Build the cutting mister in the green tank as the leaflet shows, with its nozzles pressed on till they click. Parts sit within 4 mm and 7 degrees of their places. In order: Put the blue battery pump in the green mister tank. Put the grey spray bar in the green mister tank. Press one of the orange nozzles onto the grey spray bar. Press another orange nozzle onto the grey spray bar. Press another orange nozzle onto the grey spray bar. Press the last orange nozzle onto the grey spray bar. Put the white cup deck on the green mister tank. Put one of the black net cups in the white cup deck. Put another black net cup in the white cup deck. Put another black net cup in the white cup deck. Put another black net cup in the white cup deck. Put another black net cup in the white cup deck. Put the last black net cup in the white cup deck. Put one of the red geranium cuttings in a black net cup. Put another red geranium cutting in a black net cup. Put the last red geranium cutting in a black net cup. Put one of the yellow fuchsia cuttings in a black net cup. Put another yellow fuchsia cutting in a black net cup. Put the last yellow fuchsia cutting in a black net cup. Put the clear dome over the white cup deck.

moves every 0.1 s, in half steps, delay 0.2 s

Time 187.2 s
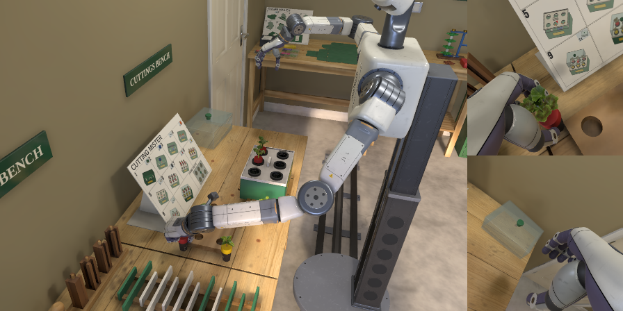C533 R539646669500600500404500526065t515507625i521587625m504587625r488588622l473588609e642605687 L458727476506597525591505458034t515478625i524430626m507429625r490460566l479461560e555663451

Lt500497499i500502499m500501500
Lt501490498i499505499m500502499r500500498l500500498
Lt501485496i499507498m499503498r500500497
Lt501486497m499505498r500500497l501500497
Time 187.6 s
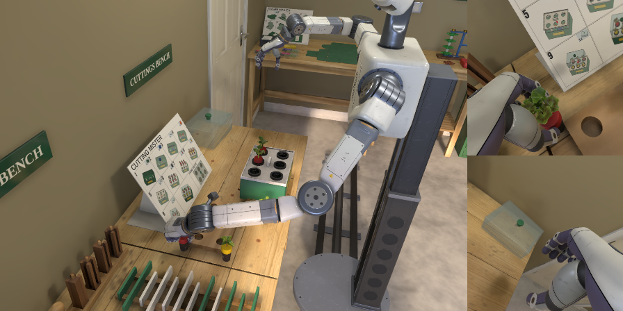C533 R539646669500600500404500526065t515507625i521587625m504587625r488588622l473588609e642605687 L458727476506597525591505458031t515478624i524432626m507432625r490460566l479461560e555663451

L500496500i499508498r500500497
L500478500r500500497l501499497
L500454500t501487497m500506498r500500497
L500428498r500500497l500500498
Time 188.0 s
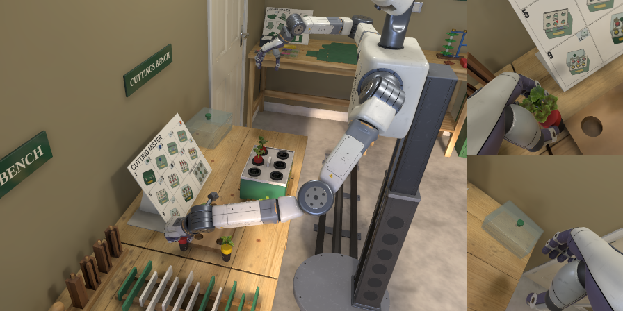C533 R539646669500600500404500526065t515507625i521587625m504587625r488588622l473588609e642605687 L458727476506597525591505459029t515476624i524432625m506432625r490460562l479461556e556663450

L502410502t501486497r500499497l500500498
L510398510i499509498l500500498
L519400524r500499498l500499498
L541422551
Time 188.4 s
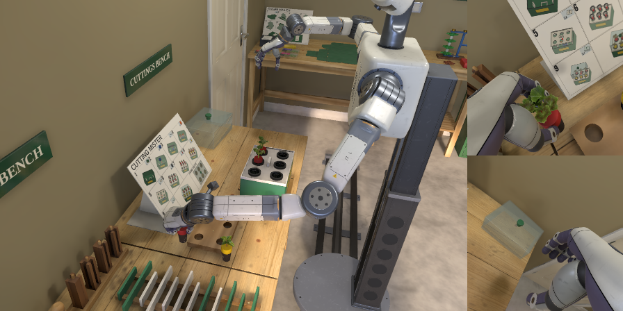C533 R539646669500600500404500526065t515507625i521587625m504587625r488588622l473588609e642605687 L459712476506597525591505459029t515476624i524432625m506432625r490460558l479460553e558658443

L558450573
L572476590t502485497r499499499l500499499
L574484592
L574490594
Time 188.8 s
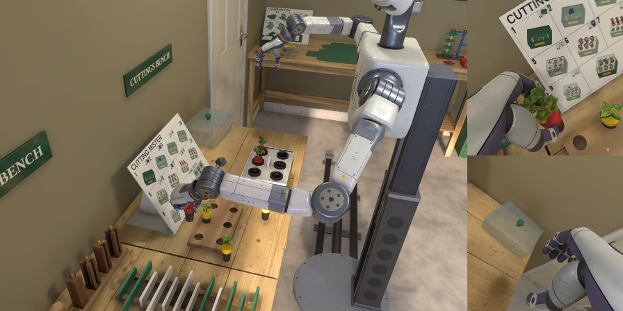C533 R539646669500600500404500526065t515507625i521587625m504587625r488588622l473588609e642605687 L467698487506597525591505459029t515476624i524432625m506432625r491459557l479459552e564657436

L574490594r500498499
L574490594502502498500
L574492594
L572492592
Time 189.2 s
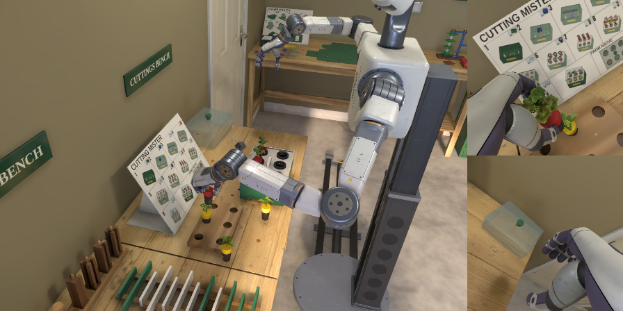C533 R539646669500600500404500526065t515507625i521587625m504587625r488588622l473588609e642605687 L482696505506597525591505459029t515476624i524432625m506432625r490457556l478458551e569660436

L572490592
L574490594
L574490592
L574490592
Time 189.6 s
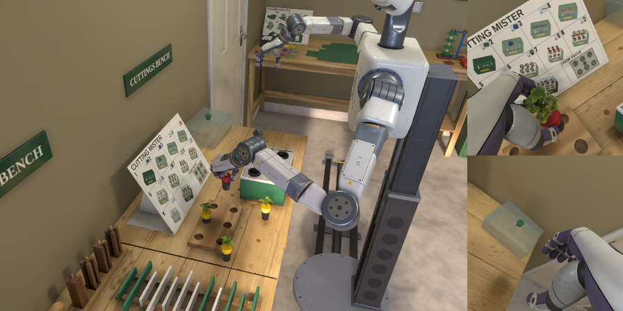C533 R539646669500600500404500526065t515507625i521587625m504587625r488588622l473588609e642605687 L497694524506597525591505458029t515476624i524432625m506432625r490457556l478458551e571667442

L574490592
L574492592500502500500
L570498587
L551518565
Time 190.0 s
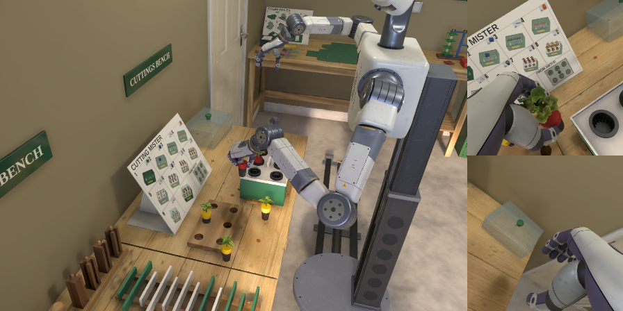C533 R539646669500600500404500526065t515507625i521587625m504587625r488588622l473588609e642605687 L512692542506597525591505458029t515476624i524432625m506432625r490457556l478458551e572675453

L529536539
L512534514
L504516502
hold
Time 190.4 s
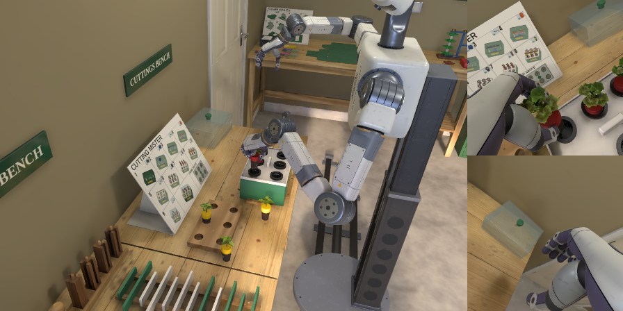C533 R539647669500600500404500526065t515507625i521587625m504587625r488588622l473588609e642605687 L521696553506597525590505457029t515476624i524432625m506432625r490457556l478458551e575680460

hold
hold
L498502502498500500500
L498508502496500500500
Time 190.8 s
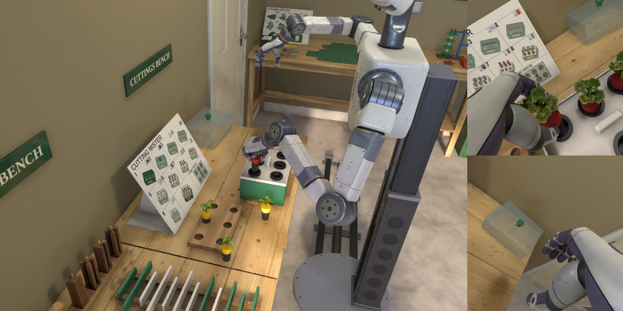C533 R539646669500600500404500526065t515507625i521587625m504587625r488588622l473588609e642605687 L522697553507597525590505457029t515476624i524432625m506432625r490457556l478458551e576680460

L498528502
L498546502
L500554500
L502548500
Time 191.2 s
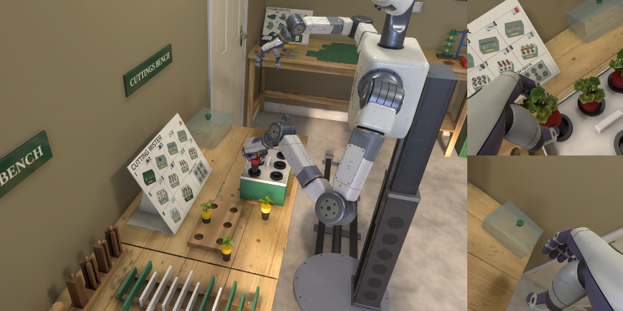C533 R539646669500600500404500526065t515507625i521587625m504587625r488588622l473588609e642605687 L521701554507597523590504457029t515476624i524432625m506432625r490457556l478458551e577681461

L500534500
L500520500
hold
L500502500
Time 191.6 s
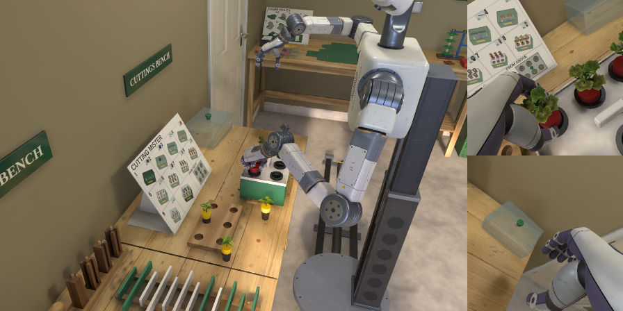C533 R539646669500600500404500526065t515507625i521587625m504587625r488588622l473588609e642605687 L521709554507597523590504457029t515476624i524432625m506432625r490457556l478458551e580681460

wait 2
Lt501493498i499505499m500503499
Lt499500500i500501500m500501500
Lt500502500i500498500m500498500
Lt500503500i500496500m500495500
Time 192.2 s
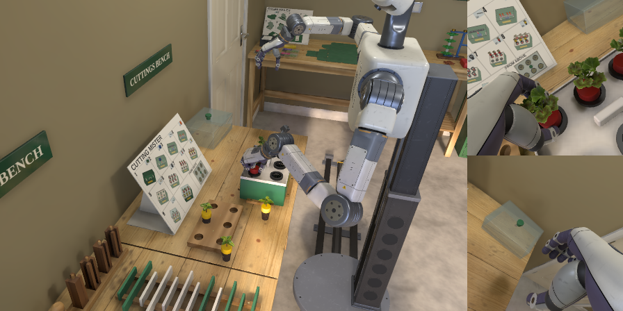C533 R539646669500600500404500526065t515507625i521587625m504587625r488588622l473588609e642605687 L521710554507597523590504457030t515477624i524432626m506432625r490457556l478458551e580681460

Lt500505500i500492500m500492501r500501502l500501501
Lm500492501r500504504l501503503
Lt500502500i500497500m500493501r500501505l501502505
Lm500498500r500501503l500501503
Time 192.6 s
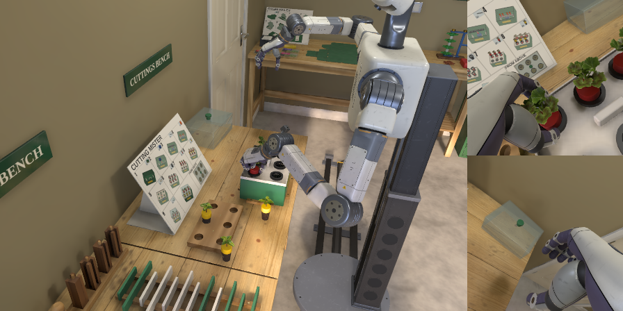C533 R539646669500600500404500526065t515507625i521587625m504587625r488588622l473588609e642605687 L521710554506597524590504457041t515481624i524426626m506426625r490458557l478459552e580681460

L500496500t500510500i500490500m500491500r500499504l500500502
L500490500t500511500i500489500m500491500l500500502
L500484500r500499503
L500482500r500500502l501500502
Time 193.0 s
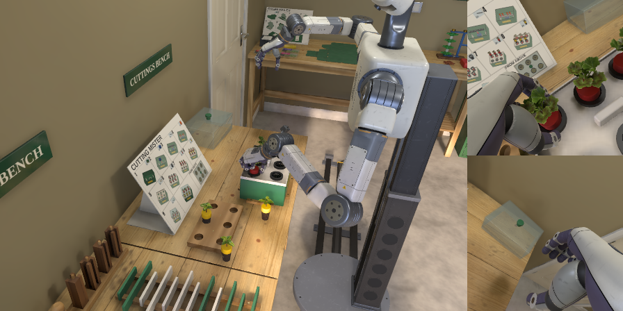C533 R539646669500600500404500526065t515507625i521587625m504587625r488588622l473588609e642605687 L521709554507597524590504457055t514488625i524418626m506417626r490459562l478461556e580681460

L500480500
L500476500r500501501l500500502
L500466500r500501501
L500456500l500500501
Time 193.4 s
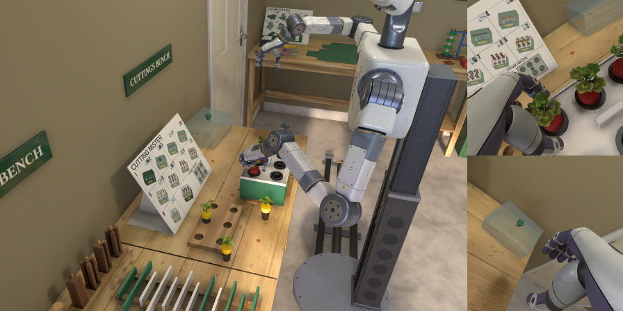C533 R539646669500600500404500526065t515507625i521587625m504587625r488588622l473588609e642605687 L521706554507597524590504457065t514493624i524413626m506413625r490459565l479461558e578681460

L502440496500502500500e470486497
L504424486500506500500r500500501
L509432460500514500500t501501500i499498500m500499500
L515466428500526498500
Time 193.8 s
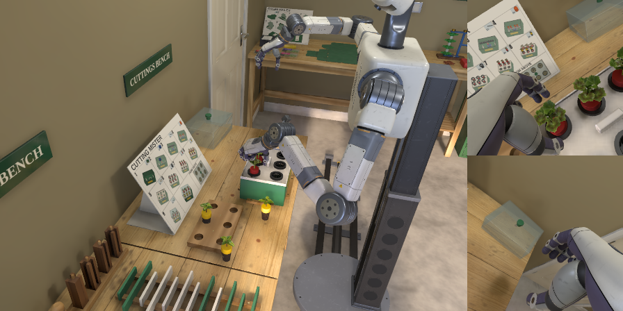C533 R539646669500600500404500526065t515507625i521587625m504587625r488588622l473588609e642604687 L522696553507597524590504456066t514493624i524413626m506413625r490460566l478461559e573679460

L524494406502536498500t500501500
L526502399502540498500
L528508401502540500500
L526520405502538500500
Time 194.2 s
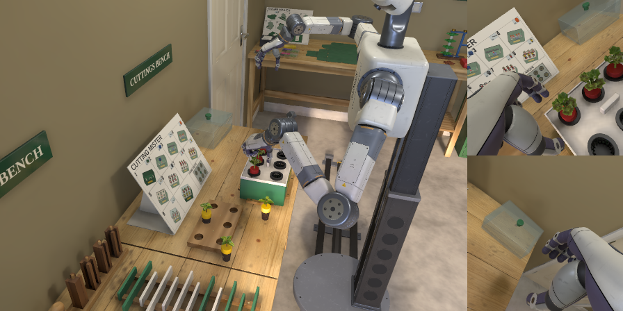C533 R539647669500600500404500526065t515507625i521587625m504587625r488588622l473588609e642604687 L525689539511597522580504440068t515494624i523411626m506412625r490460566l479461559e575665439

L524544414502534498500
L517572432502526498500
L511586456502516498500e524484485
L504582478500508500500
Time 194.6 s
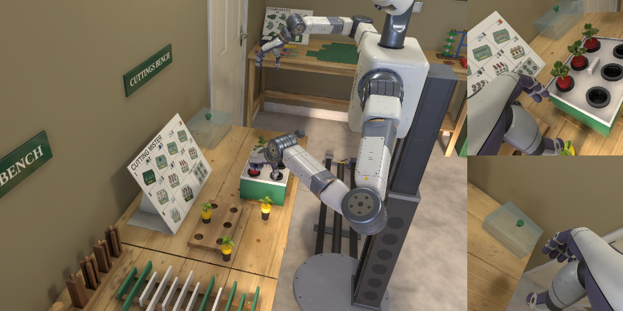C533 R539646669500600500404500526065t515507625i521587625m504587625r488588622l473588609e642604687 L530695520517597520563505422068t515494624i523411626m506412625r490460566l479461559e581646421

L502558494500504500500
hold
L500506500
hold
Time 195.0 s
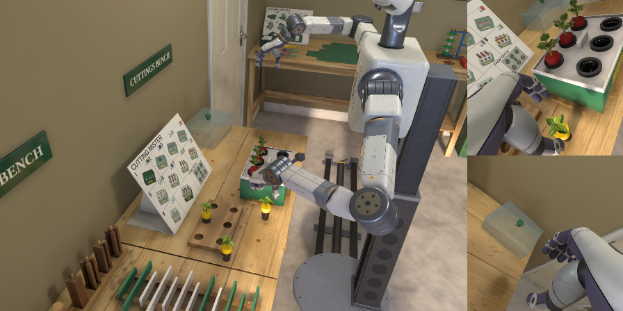C533 R539646669500600500404500526065t515507625i521587625m504587625r488588622l473588609e642604687 L531709516518596520558505419068t515494624i523411626m506412625r490460566l479461559e584649422

L500500500
L500504500
L500522500
L500542500
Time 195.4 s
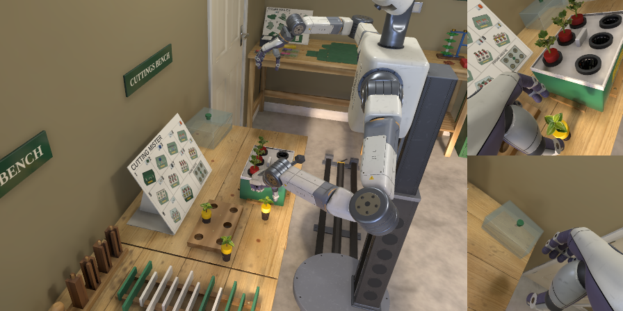C533 R539646669500600500404500526065t515507625i521587625m504587625r488588622l473588609e642604687 L531709516518596519558505419068t515494624i523411626m506412625r490460566l479461559e584649422

L498558500
L498560498498500500500t500494500i500504500m500506500
L500552500t500489500i500510500m500511500
L500542500t500488500i500510500m500512500
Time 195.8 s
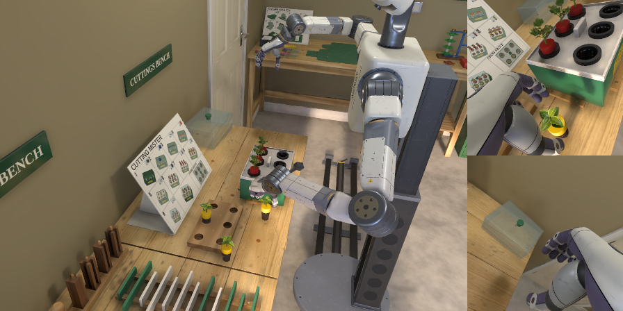C533 R539646669500600500404500526065t515507625i521587625m504587625r488588622l473588609e642604687 L531719516519596519558505419065t515493624i523412626m506414626r490460566l479461559e585654425

L500532500t500496500i500510500m500505500
L500524500t500497500i500505500m500503500
L500514500t500501500i500501500
Lt500496499i500502499m500504499r500500499
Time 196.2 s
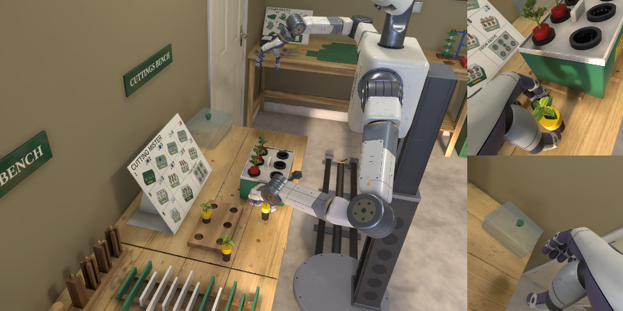C533 R539646669500600500404500526065t515507625i521587625m504587625r488588622l473588609e642604687 L531726516519596519558505419044t515483624i523425626m506424626r490460566l479461559e586657427

Lt500498500i500501500m500501500r500501500
Lt500496500i500504500m500502500r500500499
Lt500497500i500504500m500504500r499500500
Lt500496500i500506500m500505500
Lt500496500i500505500m500505500
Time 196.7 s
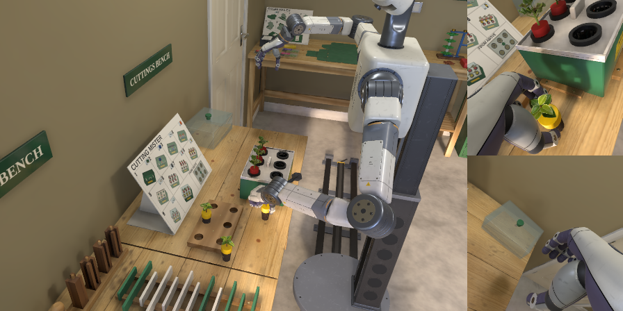C533 R539646669500600500404500526065t515507625i521587625m504587625r488588622l473588609e642604687 L531727516518596519558505419038t515480624i523428626m506427625r490460566l479461559e586657428

Lt500496500i500505500m500505500
Lt500501500i500500499m500502500r501500500
Lt500495499i500503499m500502499
Lt501488497i500505498m500504498r500500497l501500498
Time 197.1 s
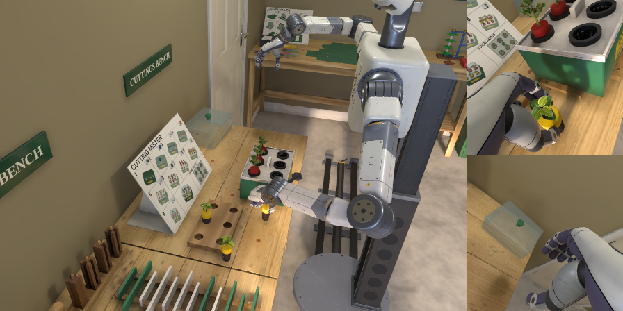C533 R539646669500600500404500526065t515507625i521587625m504587625r488588622l473588609e642604687 L531727516518596519558505419031t515478625i524432626m506432626r490460566l478461559e586657428

L500498500t501484497i499507499m500505498
L500478500m500506498r500500497l501500497
L500454500i499508499r500500497
L500426500i499508498l501500497
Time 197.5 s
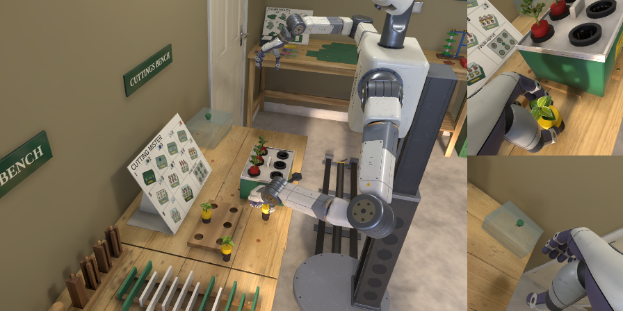C533 R539646669500600500404500526065t515507625i521587625m504587625r488588622l473588609e642604687 L531727516519596519558505419029t515476624i524432625m506432625r490460563l479461558e586657427

L500408502r500500497
L502392504
L504388514t502486497r500499497l500500498
L511400540
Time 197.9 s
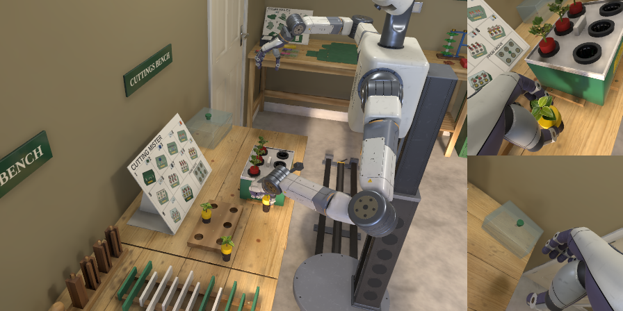C533 R539646669500600500404500526065t515507625i521587625m504587625r488588622l473588609e642604687 L531711516518597519558505419029t515476624i524433625m506432625r490460560l479461554e583648422

L521420568
L530450595r500499498l500499499
L532478609e474602585
L534494617e474606601
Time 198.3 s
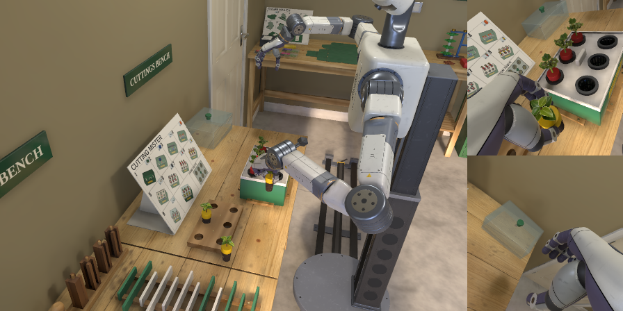C533 R539646669500600500404500526065t515507625i521587625m504587625r488588622l473588609e642604687 L534693525518597519558505419029t515476624i524433625m506433625r490459558l479461553e578653426

L536498617r499499499l500499499e474596609
L536498615e474582613
L536498615500502500500
L536498615
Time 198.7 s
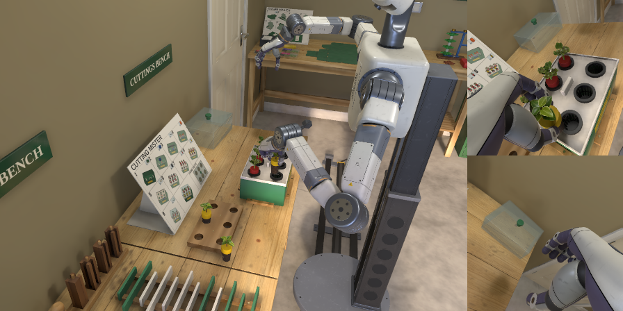C533 R539647669500600500404500526065t515507625i521587625m504587625r488588622l473588609e642604687 L541691548519596519558504419029t515476624i524433625m506433625r490458556l478459551e573672448

L536498615
L536500615
L534506609
L524524581
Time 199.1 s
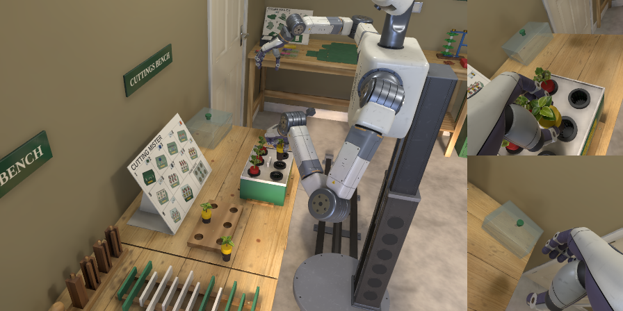C533 R539646669500600500404500526065t515507625i521587625m504587625r488588622l473588609e642604687 L548691571519597518557504418029t515476624i524433625m506433625r490458556l478459551e570682472

L515540544
L506534516
hold
hold
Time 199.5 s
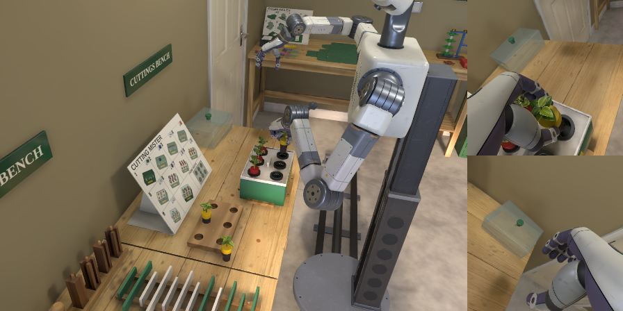C533 R539647669500600500404500526065t515507625i521587625m504587625r488588622l473588609e642604687 L553696585519597518557504418029t515476624i524433625m506433625r490458556l478459551e572685482

hold
hold
L498500500500500502500
L496500500
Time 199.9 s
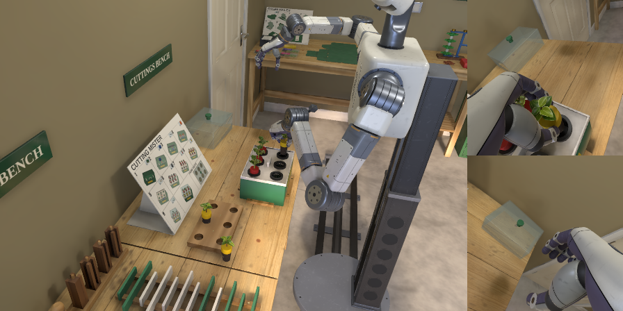C533 R539646669500600500404500526065t515507625i521587625m504587625r488588622l473588609e642604687 L553697585519597518557504418029t515476624i524433625m506433625r490458556l478459551e572685482

L496502500
L498508500
L500528500
L500548500
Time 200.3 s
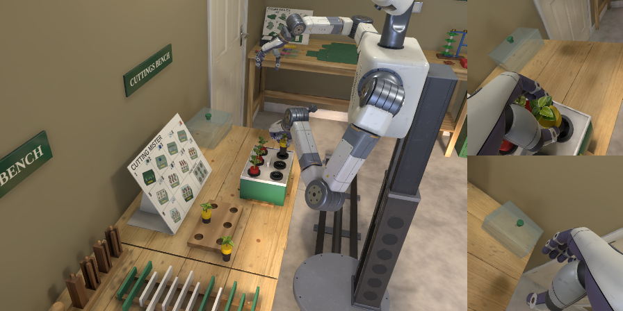C533 R539646669500600500404500526065t515507625i521587625m504587625r488588622l473588609e642604687 L552697586518597518557505418029t515476624i524433625m506433625r490458556l478459551e572685482

L500554500
L500548500
L500532500
L500520500
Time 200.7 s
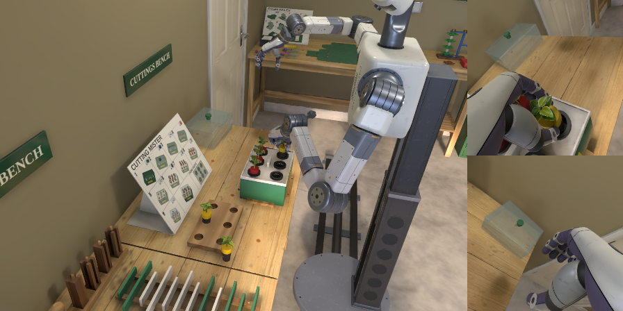C533 R539646669500600500404500526065t515507625i521587625m504587625r488588622l473588609e642604687 L552705586518597518557505418029t515476624i524433625m506433625r490458556l478459551e575686480

L500508500
hold
hold
Lt501493499i499504499m500503499
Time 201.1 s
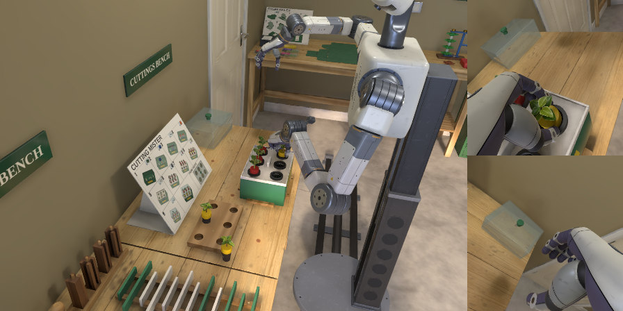C533 R539646669500600500404500526065t515507625i521587625m504587625r488588622l473588609e642604687 L552710586518597518557505418029t515476624i524433625m506433625r490458556l478459551e576686479

Lt499500500i500501500m500501500
Lt500502500i500498500m500498500
Lt500504500i500496500m500496500
Lt500506500i500492500m500492500r500501502l500501502
Lt500504500m500492500r500502506l501502503
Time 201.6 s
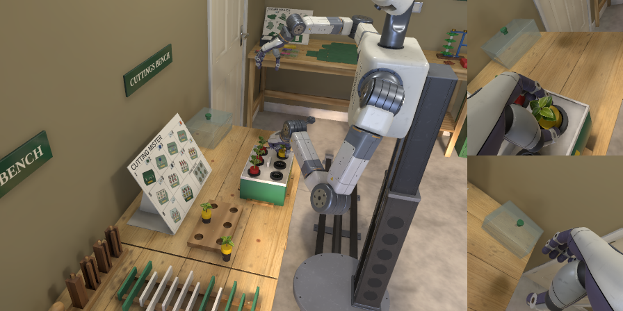C533 R539646669500600500404500526065t515507625i521587625m504587625r488588622l473588609e642604687 L552710586518597518557505418033t515479625i524431626m506431625r490458556l478459551e576686479

Lt500501500i500497500r500501505l501501505
Lm500499500
L500496500t500510500i500489500m500490500r500500502l500500502
L500490500t500511500m500490500r500500502l500500502
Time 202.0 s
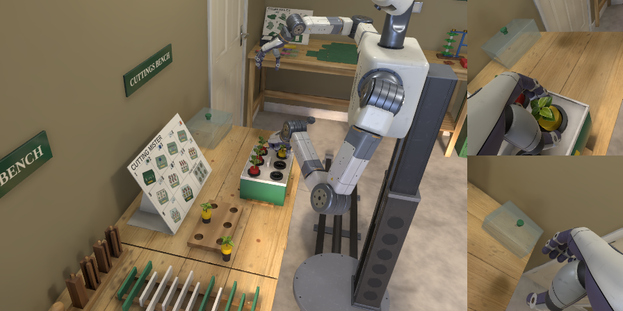C533 R539646669500600500404500526065t515507625i521587625m504587625r488588622l473588609e642604687 L552710586518597518557505418044t515483625i524424626m506423625r490460561l479461555e576686479

L500484500m500492500r500500502
L500480500r500500502l500500502
L500478500r500500502
L500474500r500500502l501500501
